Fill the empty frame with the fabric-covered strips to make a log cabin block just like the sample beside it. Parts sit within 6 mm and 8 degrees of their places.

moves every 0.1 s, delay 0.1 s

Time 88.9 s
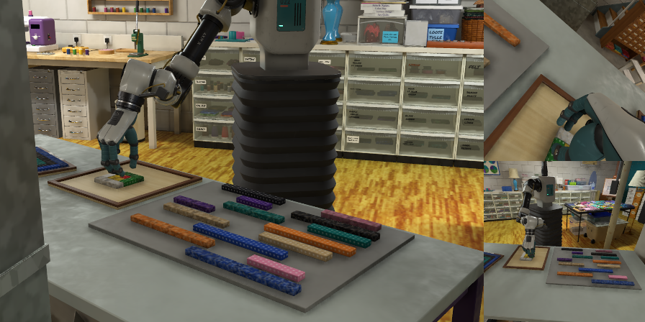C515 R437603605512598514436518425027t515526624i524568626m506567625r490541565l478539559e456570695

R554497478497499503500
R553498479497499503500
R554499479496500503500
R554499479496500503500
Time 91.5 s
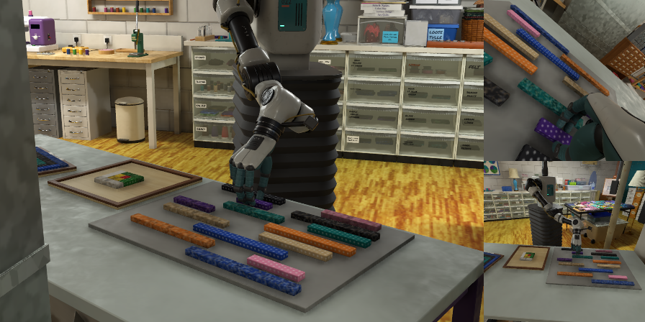C515 R509611575499600498436498423019t515529625i524563626m506563625r490540566l478539560e515561675

Rt500504498i500499499m500499499
Rt501509498i499497499m500498499r500500497l501500498
R501496501
R501492501t500507499m500497499r500500497l501500497
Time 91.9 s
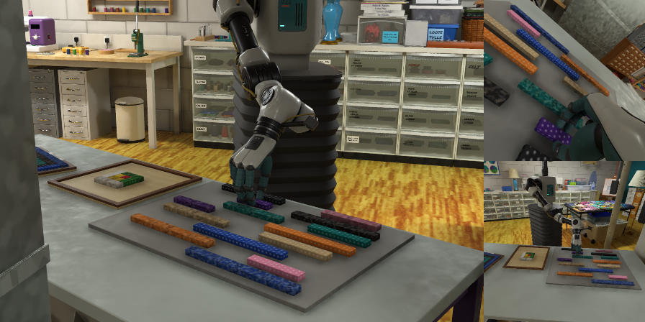C515 R509611575499600498436498423018t515530624i524563625m507563625r490540564l479539558e515561675

R501488501r500500497l501500497
R501485501r500500497
R498485503500499500500r500500497l500500498
R494486504501496500500
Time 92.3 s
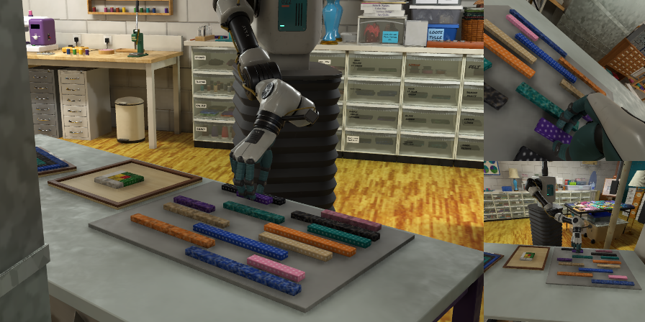C515 R509607575499600498436498423018t515530624i523563626m507563625r490540561l479539555e516561675

R487490508501492501500r500501498l500501498
R481492510501488501500
R476494514502485500500
R473494515502482500500r499501499l500501499
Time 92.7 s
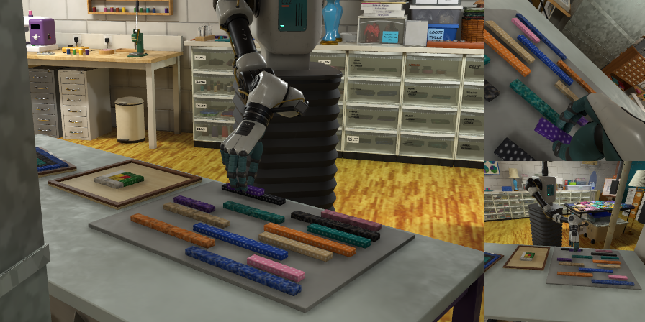C515 R501603579499600500449499414018t515530624i523563626m507563625r490540559l479540553e511567679

R471497516502481500500
R470498516502480500500
R470498516502480500500t501506498r500502499
R470498515502481501500
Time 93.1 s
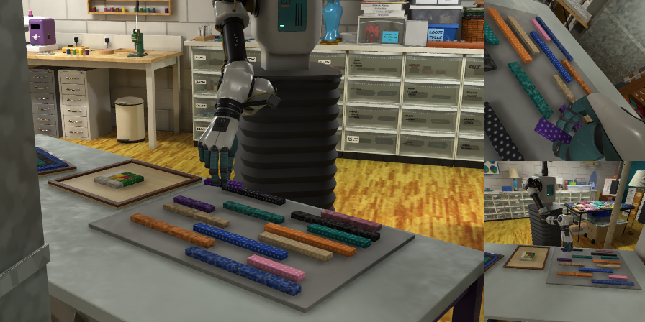C515 R488603585498600502475502403018t515530624i523563626m507563625r490541558l478541553e498573685

R471498515503481501500
R471498516503481500500
R471498516502481500500
R470498516502481500500
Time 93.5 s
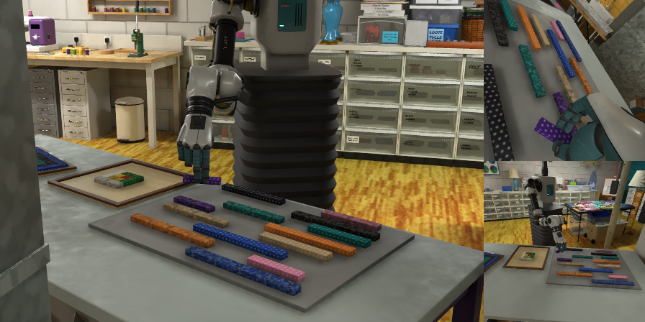C515 R477603590497600505499505400018t515530624i523563626m507563625r490543557l478541552e486575688

R471498516502481500500
R470499516502481500500
R470498516502480500500
R471498516502481499500
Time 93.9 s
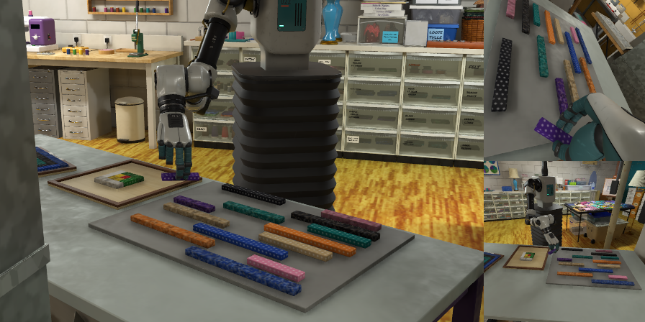C515 R463603597494600507531508405018t515530624i523563626m507563625r490543557l478541552e463573693

R471497516502481499500
R471498516502481500500
R471499516502481500500
R472500515503481500500
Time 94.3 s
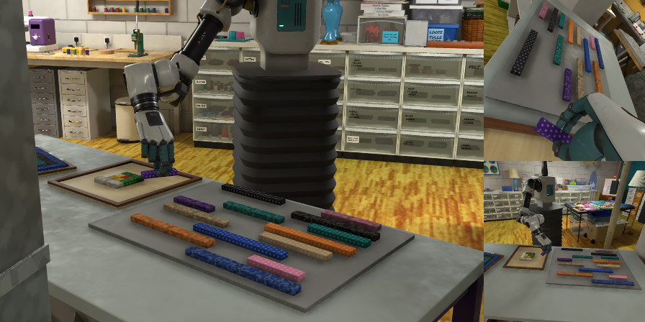C515 R450603604492599508555511417018t515530624i523563626m507563625r490543557l478541552e448566696

R473502515502482500500
R476504513502484500500
R481506511501487500500
R487506508501491500500
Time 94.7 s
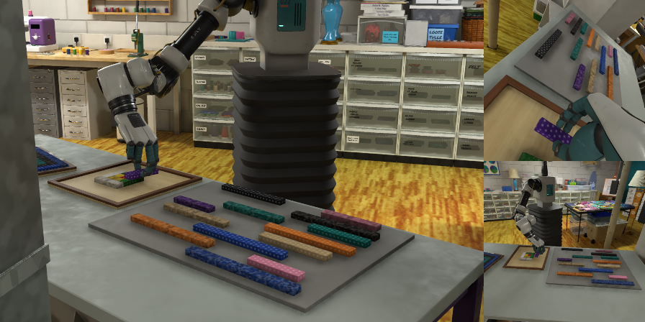C515 R440605608490599509572513431018t515530624i523563626m507563625r490543557l478541552e442561697

R493505505501495500500
hold
hold
hold
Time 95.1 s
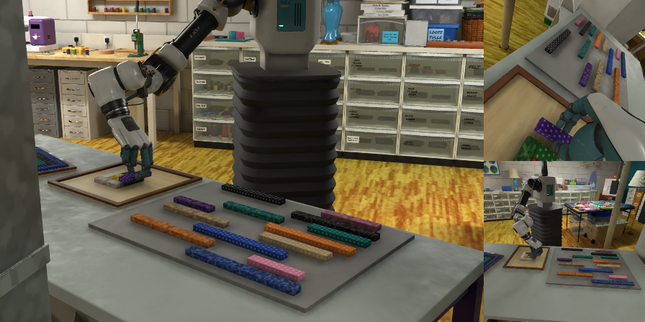C515 R437607610490599509576513436018t515530624i523563626m507563625r490543557l478541552e441559696

hold
R501504500503500503500
R501509500506500506500
R501508501506500505500
R499504502504500504500
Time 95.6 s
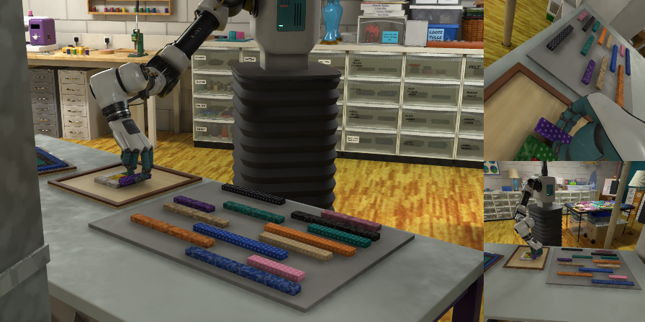C515 R437610610485598514575520437018t515530624i523563626m507563625r490543557l478541552e446561692

R498501503
R499500504
R500499503
R501499501
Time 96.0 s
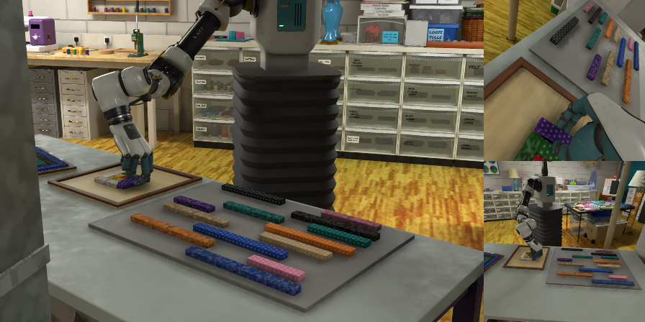C515 R436611611483597516575524438018t515530624i523563626m507563625r490543557l478541552e446561692

Rt500505499i500496499m499496498
hold
hold
Rt500503499i500498499m500498499
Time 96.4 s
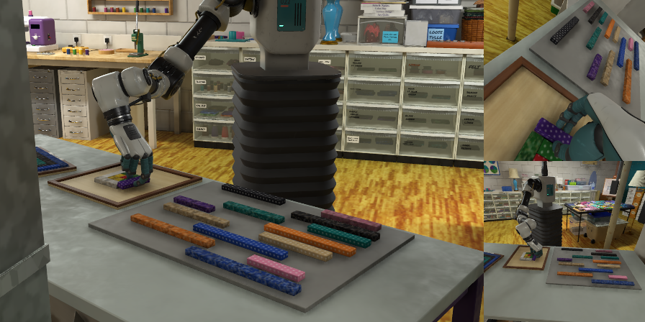C515 R436611610483597516575523438018t515529624i524562625m506563625r490543557l478541552e446561692

Rt500501500i500501500m501500500
Rt500498500i500503500m501503500
Rt500498500i500504501m500504501
Ri500503500m500503500
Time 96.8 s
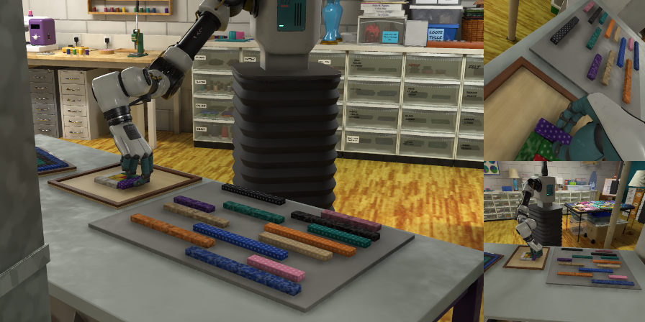C515 R436611610483597516575523438022t515528624i524564625m507564625r490543557l478541552e446561692

Ri500503500m500502500r500500502l500500502
Rm500501500
Ri500501500r500497504l501497503
R501495501r500499503l501498503
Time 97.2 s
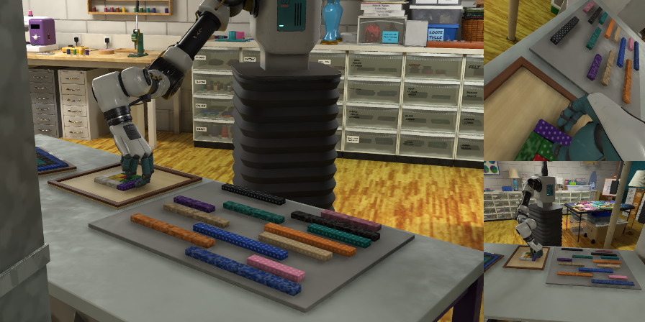C515 R436611610483597516575523438026t515527624i524568626m507567625r490542559l478541554e446561692

R501489501l501499503
R502484500500502500500r500500502l500500502
R504483498499504500500r500500502l500500502
R508485494498508500500r500500502
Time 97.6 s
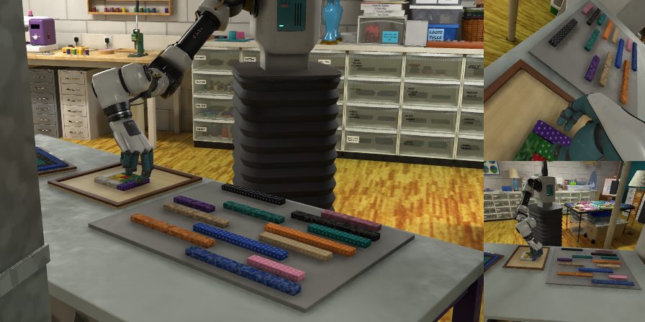C515 R437607610483597517573523436026t515527624i524568626m507567625r490541563l479539557e445560692

R511488491498512500500r500500502
R514491488497515500500r500500502l500501501
R516494486497518500500
R518496485496519500500r500499501
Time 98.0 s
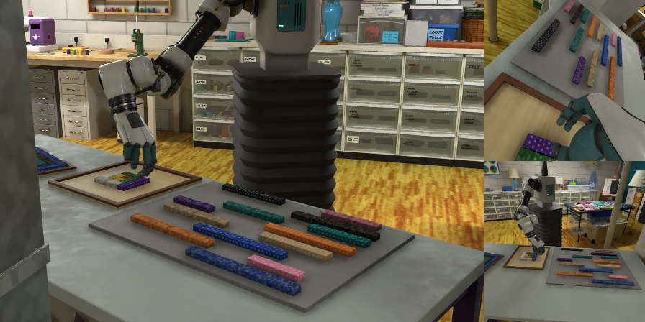C515 R440603606486598516563521426026t515527624i524568626m507567625r490541565l479539559e447562692

R518497485496519500500
R517498485496519500500
R517498485497519500500
R517498485496519501500
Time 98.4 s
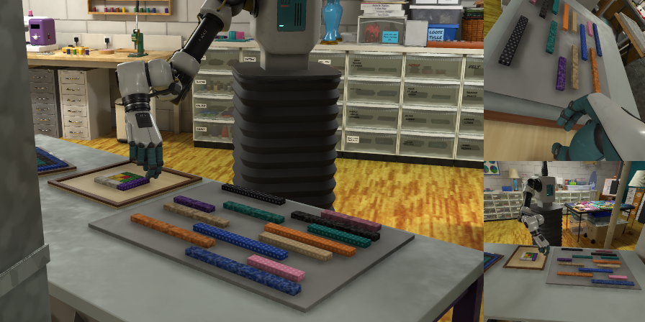C515 R448603599491599514537516409026t515527624i524568626m507567625r490540566l478539559e456567690

R517498485496519501500
R517498485496519500500
R517498485496519500500
R518499486496519500500
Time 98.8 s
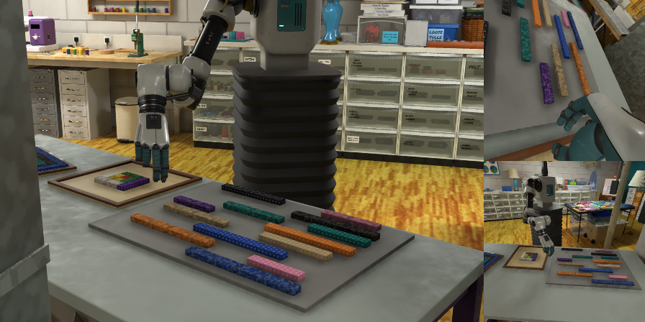C515 R454603593494599512514512402026t515527624i524568626m507567625r490540566l478539559e464569688

R518498486496519500500
R517498485497519501500
R517498485497519501500
R517498485496519500500
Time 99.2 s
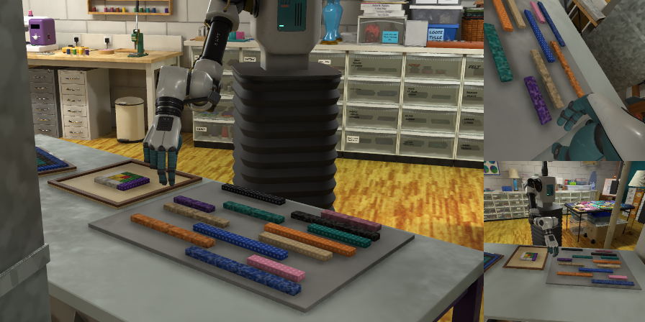C515 R462603585497600508483507402026t515527624i524568626m507567625r490540566l478539559e479570682

R517498486496519500500
R517499486496519501500
R518499485496519501500
R517502487497517500500
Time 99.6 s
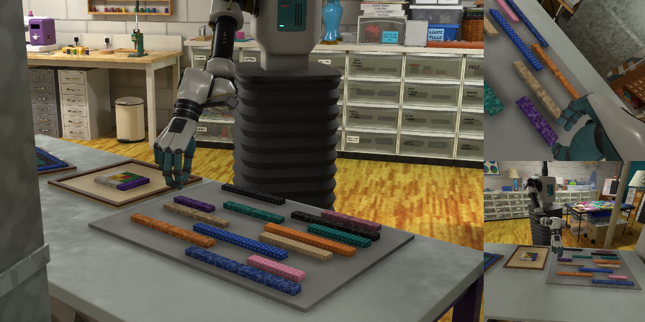C515 R469603579498600503456502410026t515527624i524568626m507567625r490540566l478539559e490568678

R515503488497515500500
R511506491497513500500
R508506494498509500500
R505508498499505500500
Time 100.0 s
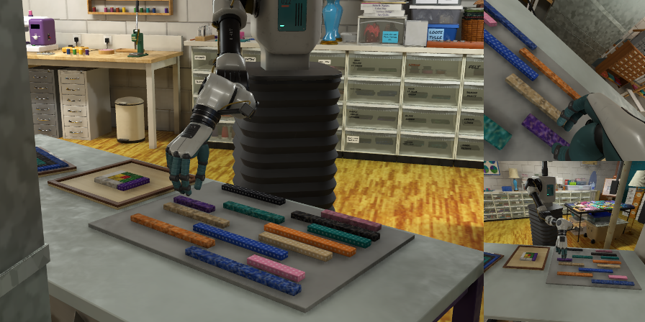C515 R475606573499600499438498421026t515527624i524568626m507567625r490540566l478539559e496564673

R503510499
R501511501
R500508501
R500505502
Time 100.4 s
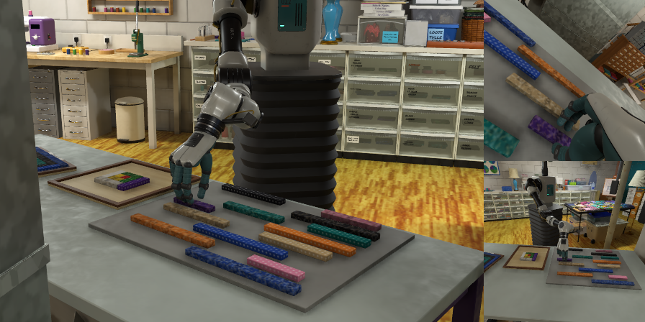C515 R476610573499600499436498423026t515527624i524568626m507567625r490540566l478539559e496563673

hold
hold
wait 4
R500497501
hold
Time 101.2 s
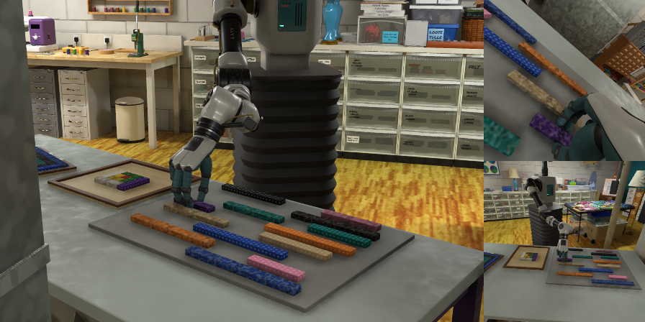C515 R475612573499600499436498423026t515527624i524568626m507567625r490540566l478539559e496564673

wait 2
Rt500505500i500494500m500495500
hold
Ri500494500m500495500
Rt500501500i500498500m500499500
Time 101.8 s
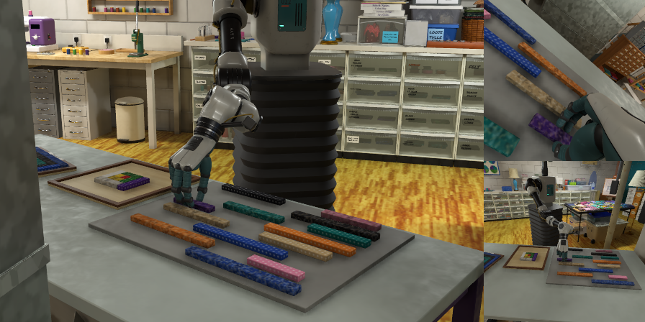C515 R475611573499600498436498423019t515529625i524563626m507563626r490540566l478539559e496563673

Rt501505499i499497499m500498499r500500499l501500499
Rt501508497i499496498m500497498r500500497l501500497
R501496501t501509497i499495498m500495498
R501493501t501509498r500500497
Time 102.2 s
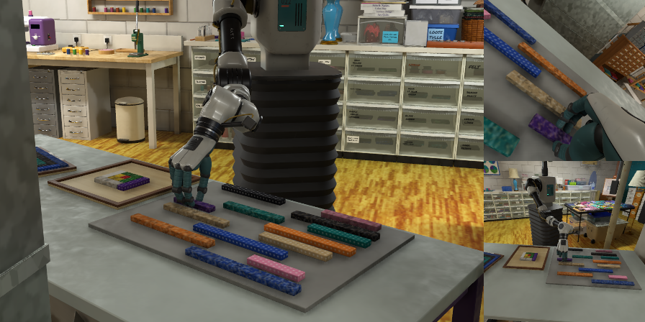C515 R475611573499600499436498423018t515530624i524563625m507563625r490540564l479539557e496563673

R501488501r500500497l500500498
R501484501t501508498l500500498
R499484505r500500497l500500498
R495486511499500501500l500501498
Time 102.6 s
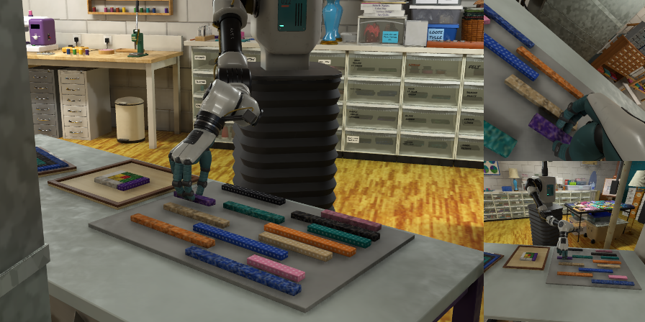C515 R475606573499600498436498423018t515530624i524562625m507562625r490540560l479540555e496564674

R488490521
R482492530498501502500r500501499l500501498
R477494537498501502500
R474496543498500502500
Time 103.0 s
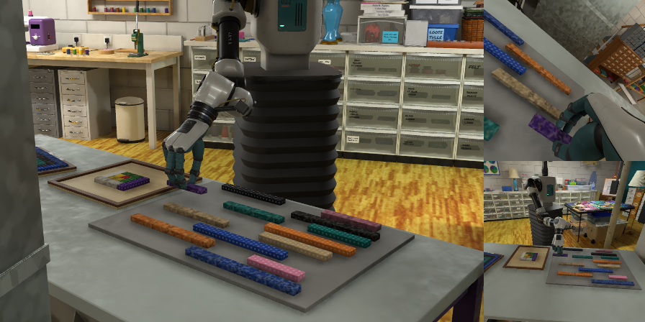C515 R468603584497600496436495424018t515530624i524562625m507562625r490541559l478541552e491573684

R472497545498499502500t500508498m499497499r499501499
R472498546497500502500
R472498545497500502500
R472498546498500502500
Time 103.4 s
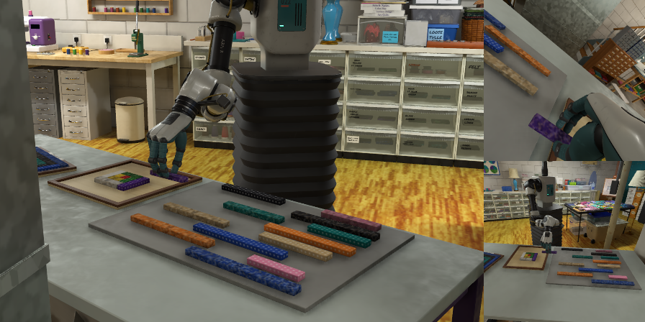C515 R456603603494599491436489424018t515530624i524562625m506563625r490541558l478541552e477581703

R472499546498500503500
R472500546498500503500
R474502543498500502500
R477504537498500502500
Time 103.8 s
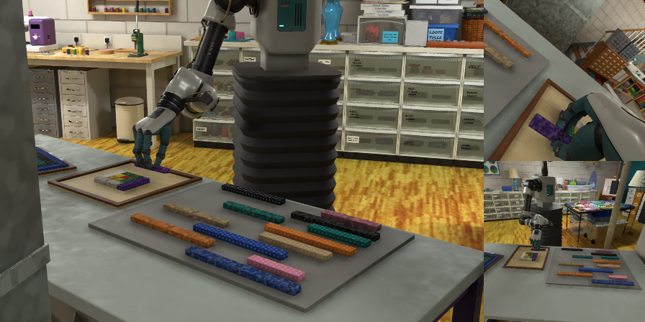C515 R443603621490599488437485424018t515530624i524562625m506563625r490541558l478541552e458580724

R482506530
R488507521499500501500
R494505512
hold
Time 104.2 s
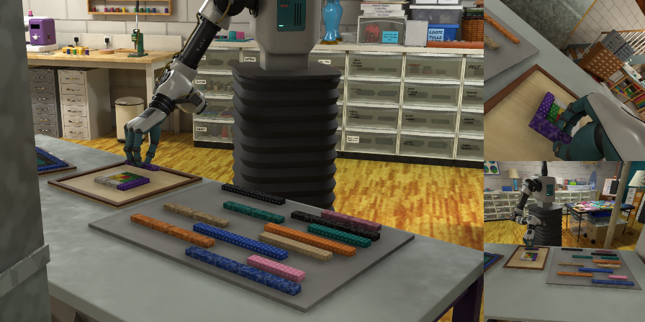C515 R438606630489598486437482424018t515530624i524562625m506563625r490541558l478541552e447575734

hold
hold
hold
hold
R501500499
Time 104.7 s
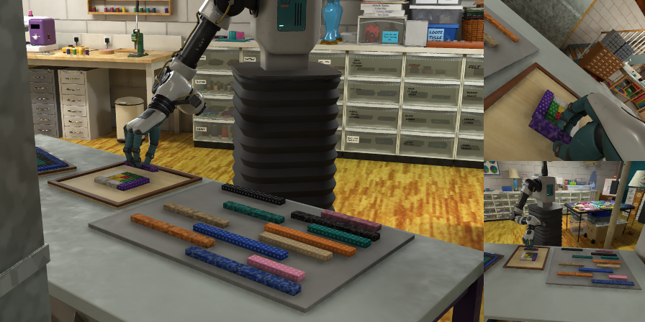C515 R437607631489598486437482424018t515530624i524562625m506563625r490541558l478541552e446574736

hold
hold
hold
R501504500497501503500
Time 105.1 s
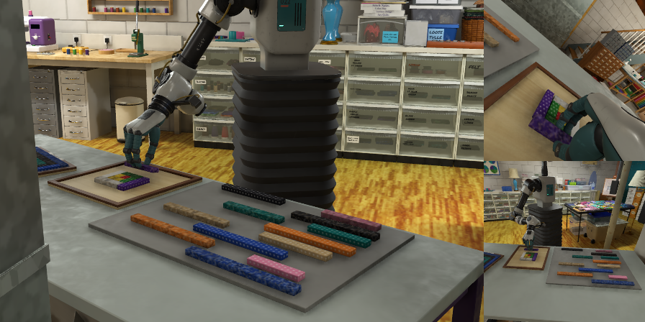C515 R437607631489598486437482424018t515530624i524562625m506563625r490541558l478541552e446574735

R501510500494501506500
R501510500495501506500
R500505498496500504500
R499502497498500502500
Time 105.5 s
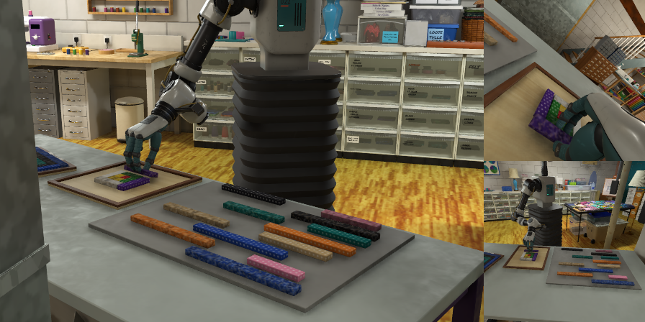C515 R437610630482596481438474426018t515530624i524562625m506563625r490541558l478541552e452578738

R498501498
R500500498
hold
R502499500
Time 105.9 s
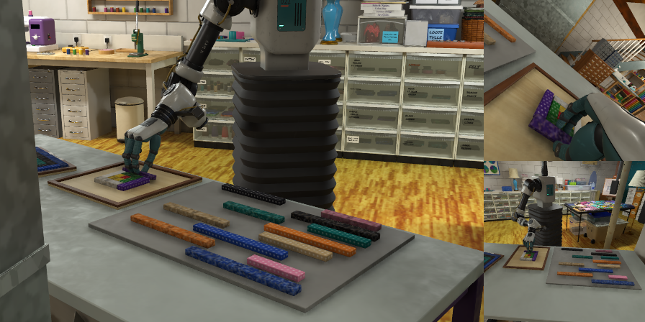C515 R436611629481596480438472427018t515530624i524562625m506563625r490541558l478541552e452578738

hold
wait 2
Rt500504499i500498499m500498499
Rt500499500i500499500m500499500
Rt500498500i500502500m500502500
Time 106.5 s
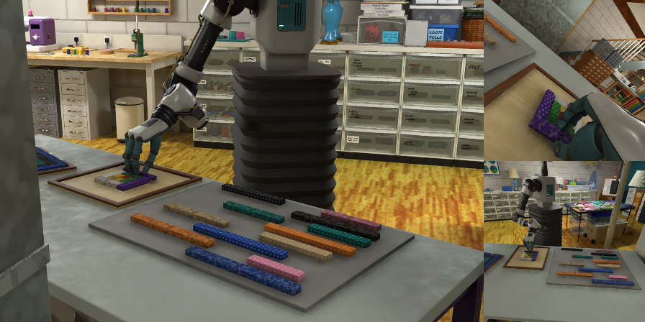C515 R436611630481596479438472427018t514529624i524562625m506563625r490541558l478541552e452578738

Rt500497500i500504500m500504500
hold
Rt500499500i500503500m500503500r500500502l500500501
Rr500499504l500499504
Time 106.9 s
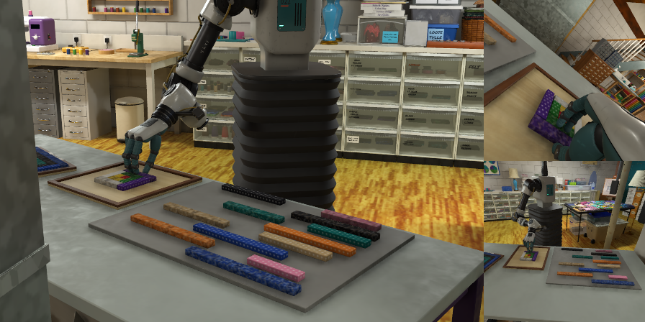C515 R436611630481596479438472427025t514526624i524566625m506566625r490541558l478541552e452578738

Rr500500504l500499503
R501495500t501500500r500500504l501498503
R501489500r500501503l501499503
R501485496r500500502l501499503
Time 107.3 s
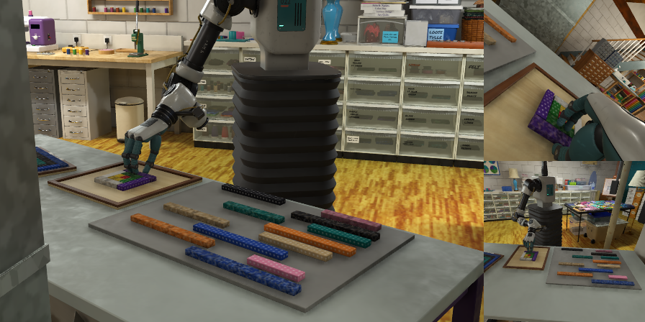C515 R436610630481596479438472427026t515526624i524567625m506567625r490541563l478539556e451578737

R502484488501502499500r500500502
R502486476502504497500l500500502
R503489464504506495500
R503492454505507495500r500499501
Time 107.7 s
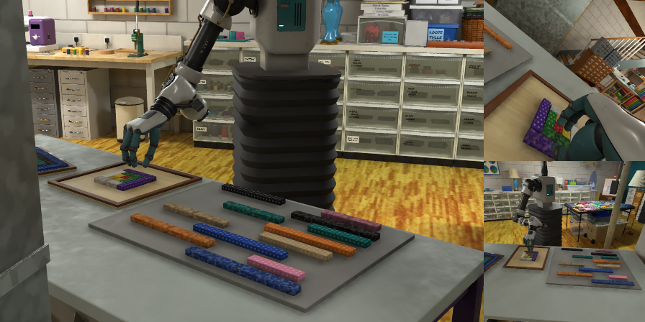C515 R437605623483597482435475429026t515526624i524567625m506567625r490541565l479539559e455579725

R504494448505508494500
R504496444505509494500
R504497444505509494500
R503499448505508494500
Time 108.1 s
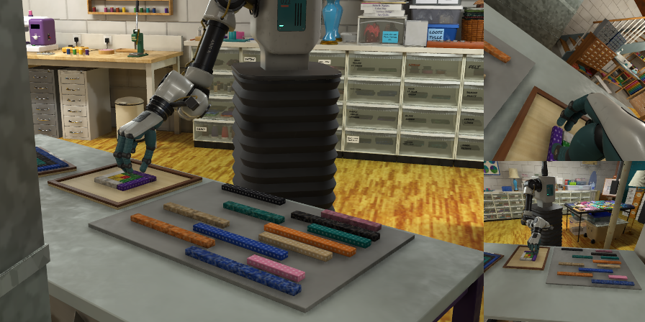C515 R438603601491599491425487436026t515526624i524567625m506567625r490540566l478539560e469576696

R503500455504507495500
R502500465503506496500
R502499476502505497500
R501499487
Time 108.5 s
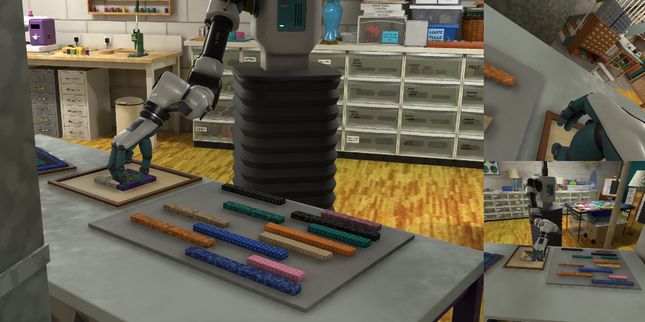C515 R439604584498600499418497443026t515526624i524567625m506567625r490540566l478539560e476565677

hold
R501498500
hold
R501498501
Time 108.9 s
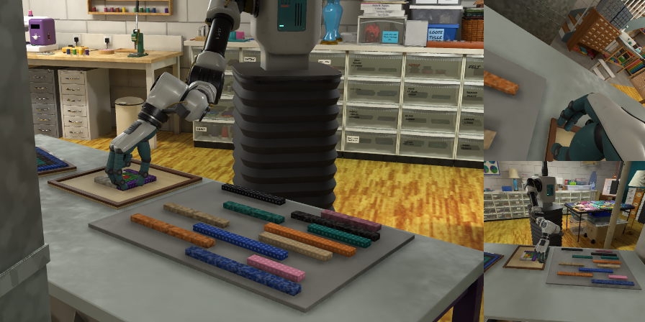C515 R440604581498600499417498444026t515526624i524567625m506567625r490540566l478539560e477563675

hold
hold
R500498502
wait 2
R501498502
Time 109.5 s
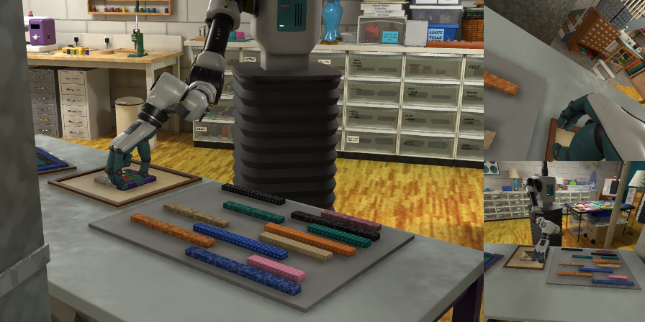C515 R439604581498600499417498444026t515526624i524567625m506567625r490540566l478539560e477564675

hold
hold
B503500502
B509501505
B516502509
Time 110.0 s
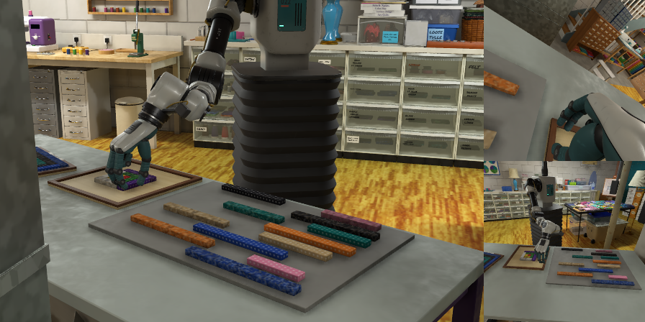C515 R440604580498600498418498443026t515526624i524567625m506567625r490540566l478539560e477564674

B523503512
B529504515
B534505518
B538506521
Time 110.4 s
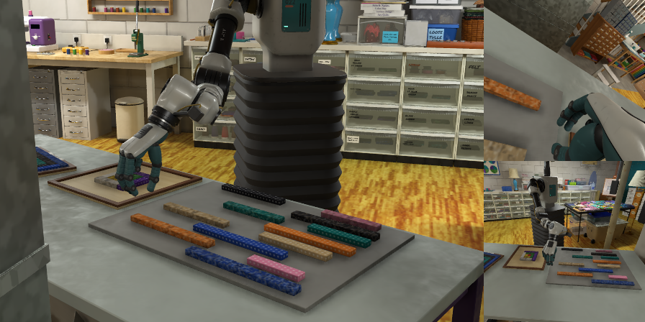C515 R451604565498600498420498440026t515526624i524567625m506567625r490540566l478539560e484564660

B542506524
B546507525
B547507526
B548507526
